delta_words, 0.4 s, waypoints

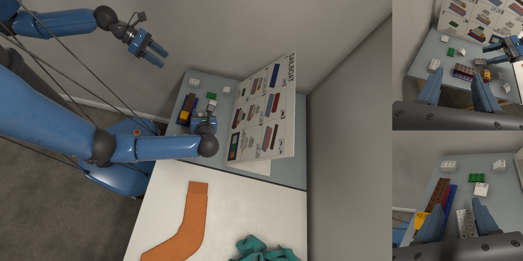R 55 679 381, -3 54 84, 100 0 4, 50. L -105 563 553, 80 56 -22, -18 -12 -98, 50. Base. Camera 1512, 4 91 40, 100 -5 0

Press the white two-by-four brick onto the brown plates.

R right 8 down 23 near 2 ccw 2 L left 1 tipaway 0 B500500500
